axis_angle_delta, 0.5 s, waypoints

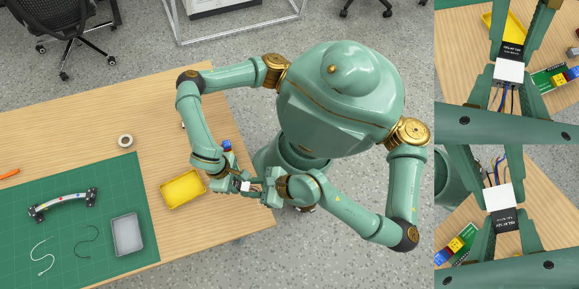R 533 -128 185, -14 39 -91, 94 35 0, 27. L 521 -95 184, 27 -72 -64, -94 -34 -1, 31. Camera 784 -22 1035, -36 -25 -90, -56 83 -1

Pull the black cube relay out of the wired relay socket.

right position: 0.3 -0.5 0.0; rotation: -0.48 -0.31 0.82 2.2; gripper: 1.7
left position: -0.2 0.5 0.1; rotation: -0.24 -0.15 -0.96 0.1; gripper: 0.0
